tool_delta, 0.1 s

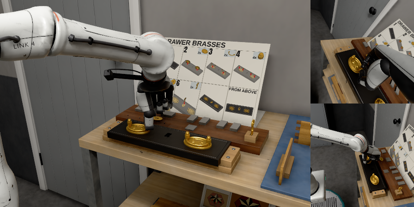R -34 413 852, 0 100 0, -3 0 100, 0, tips 23 52 155, 26 80 156, 9 63 102, -14 58 91, -30 57 82. Base. Camera 471, -1 37 93, 100 3 0

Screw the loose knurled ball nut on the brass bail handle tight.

R501500500500500500505t502495500i500505500m500500499r500500500l500500500
